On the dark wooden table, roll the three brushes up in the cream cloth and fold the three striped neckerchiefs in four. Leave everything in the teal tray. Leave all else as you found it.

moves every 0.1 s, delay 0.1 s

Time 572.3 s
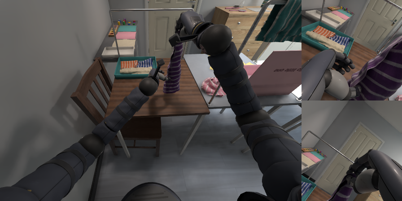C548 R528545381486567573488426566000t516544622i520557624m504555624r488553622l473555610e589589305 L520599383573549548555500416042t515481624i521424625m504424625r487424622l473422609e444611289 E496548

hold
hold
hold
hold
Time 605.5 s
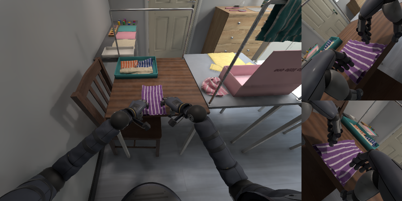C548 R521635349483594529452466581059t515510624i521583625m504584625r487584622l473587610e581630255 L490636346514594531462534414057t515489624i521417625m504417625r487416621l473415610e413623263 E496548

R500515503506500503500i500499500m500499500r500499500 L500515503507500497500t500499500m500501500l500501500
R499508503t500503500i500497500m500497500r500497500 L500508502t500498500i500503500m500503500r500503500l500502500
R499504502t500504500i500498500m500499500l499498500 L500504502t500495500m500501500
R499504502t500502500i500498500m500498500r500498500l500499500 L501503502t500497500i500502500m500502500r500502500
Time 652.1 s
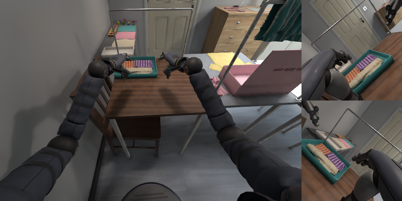C548 R519593395478585548465447577096t515488623i521605625m504606625r487607622l473602604e576608297 L466593391515585551477553418096t515512623i521394624m504394626r487394621l473398604e421608288 E496548

hold
hold
hold
hold
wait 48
done
